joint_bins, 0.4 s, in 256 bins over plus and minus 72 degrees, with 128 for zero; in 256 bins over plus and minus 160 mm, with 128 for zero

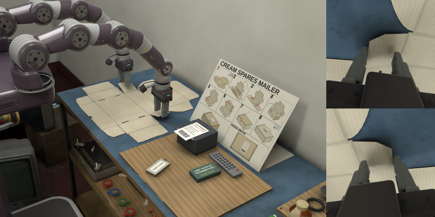R joints -2 79 10 48 5 43 -2, 588 -155 795, 0 6 -100, 0 -100 -6, 47. L joints 1 84 -2 56 6 43 -4, 589 181 796, -1 -7 -100, 1 -100 7, 47. Torso joints 769. Base. Camera -222 -1404 1673, 48 72 -50, 84 -55 1

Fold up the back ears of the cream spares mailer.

123 118 129 135 131 130 131 123 123 118 129 136 130 129 131 123 128 128 128 128
